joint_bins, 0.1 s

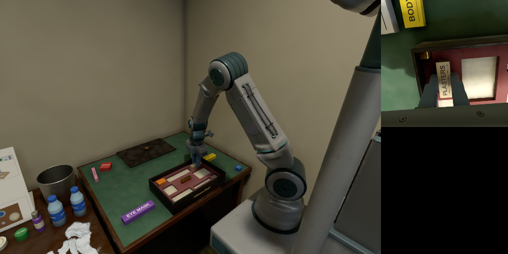R joints -25 31 -30 120 27 35 65, 487 -2 56, 0 0 -100, -100 0 0, 19. Torso joints 448. Base. Camera -130 566 638, 69 -59 -41, -64 -77 2

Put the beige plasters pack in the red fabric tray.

128 128 128 128 128 128 128 79 128 128 128 128
